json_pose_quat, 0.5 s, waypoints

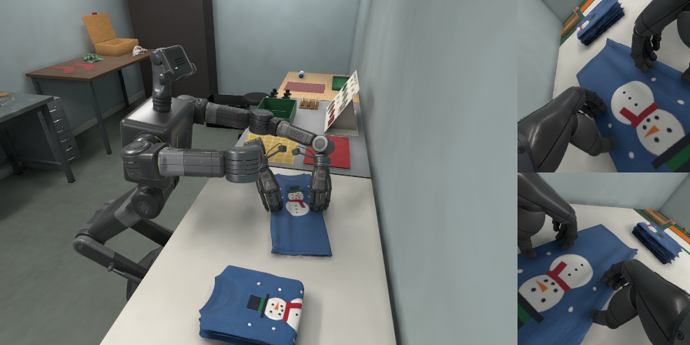R 475 -67 25, 20 3 -98, 37 -93 5, 52, tips 15 14 124, 21 80 125, 4 80 125, -13 81 122, -28 83 109. L 618 -53 26, 0 0 -100, 7 100 0, 52, tips 14 -14 124, 21 -80 126, 4 -81 125, -12 -81 122, -28 -83 110. Base. Camera 511 -1007 747, -9 84 -53, 99 11 1
{"right": {"position": [0.475, -0.067, 0.025], "rotation": [0.006, 0.977, 0.189, 0.102], "gripper": 0.052, "thumb": [0.015, 0.014, 0.124], "index": [0.021, 0.080, 0.125], "middle": [0.004, 0.080, 0.125], "ring": [-0.013, 0.081, 0.122], "little": [-0.028, 0.083, 0.109]}, "left": {"position": [0.618, -0.053, 0.026], "rotation": [0.002, 0.034, 0.999, 0.001], "gripper": 0.052, "thumb": [0.014, -0.014, 0.124], "index": [0.021, -0.080, 0.126], "middle": [0.004, -0.081, 0.125], "ring": [-0.012, -0.081, 0.122], "little": [-0.028, -0.083, 0.110]}, "base": [0.000, 0.000, 0.000]}

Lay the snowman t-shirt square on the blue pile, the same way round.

{"right": {"position": [0.475, -0.067, 0.023], "rotation": [0.005, 0.977, 0.189, 0.102], "gripper": 0.053, "thumb": [0.016, 0.013, 0.124], "middle": [0.004, 0.081, 0.125]}, "left": {"position": [0.617, -0.053, 0.020], "thumb": [0.015, -0.014, 0.124], "ring": [-0.012, -0.080, 0.122]}}
